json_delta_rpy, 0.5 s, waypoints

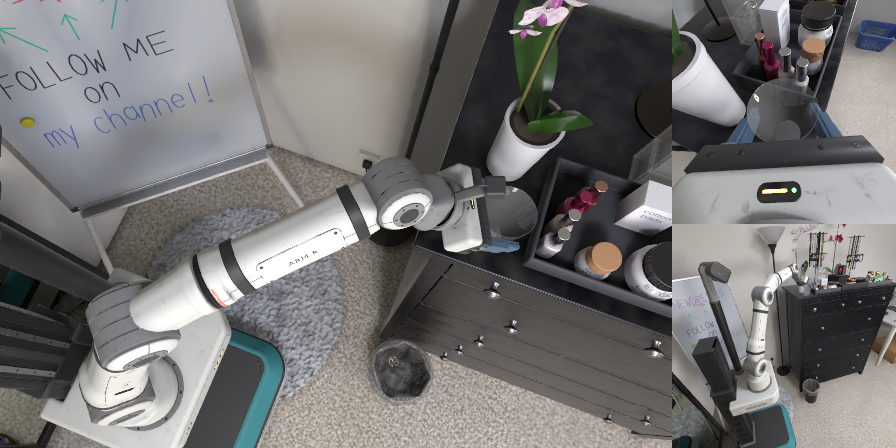R 587 442 1374, 70 33 -63, 42 -91 -1, 73. Camera 446 111 2151, -10 29 -95, 94 35 1

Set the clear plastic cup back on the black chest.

{"arm": {"position": {"x": 0.2, "y": 0.0, "z": -0.3}, "rotation": {"roll": 0.0, "pitch": 0.1, "yaw": 0.0}, "grip": 1.00}}
